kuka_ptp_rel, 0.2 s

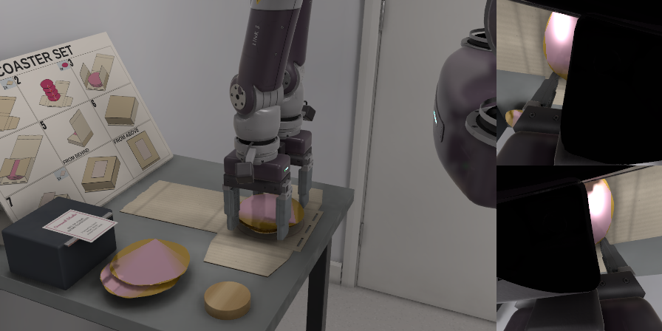R joints -10 47 32 96 5 5 -81, 393 -131 879, -1 1 -100, 100 -8 -1, 76. L joints -32 54 27 82 -2 18 -61, 401 -18 878, -2 2 -100, -100 7 2, 76. Torso joints 843. Base. Camera 165 723 1340, 29 -86 -42, -95 -32 0

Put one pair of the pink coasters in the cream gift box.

R: PTP_REL {A1 0.04, A2 0.36, A3 -0.03, A4 -0.29, A5 -0.01, A6 -0.04, A7 -0.03}
R: GRIP(75.0)
L: PTP_REL {A1 0.02, A2 0.31, A3 -0.04, A4 -0.28, A5 0.02, A6 0.01, A7 -0.05}
L: GRIP(75.0)
